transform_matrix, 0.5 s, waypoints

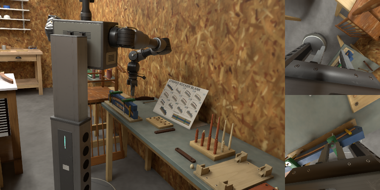R 407 -161 169, 0 0 -100, -80 -61 0, 22. L 448 316 307, 0 0 -100, 95 -32 0, 48. Base. Camera -1223 -903 667, 89 36 -27, 39 -92 5
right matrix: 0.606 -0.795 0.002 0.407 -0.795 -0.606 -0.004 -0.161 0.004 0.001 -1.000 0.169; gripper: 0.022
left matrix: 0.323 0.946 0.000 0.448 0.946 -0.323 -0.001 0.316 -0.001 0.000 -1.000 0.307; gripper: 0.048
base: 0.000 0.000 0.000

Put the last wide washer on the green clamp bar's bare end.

right matrix: 0.611 -0.792 0.003 0.406 -0.792 -0.611 -0.002 -0.162 0.004 -0.001 -1.000 0.158; gripper: 0.000
left matrix: 0.323 0.946 0.000 0.448 0.946 -0.323 0.000 0.316 0.000 0.000 -1.000 0.307
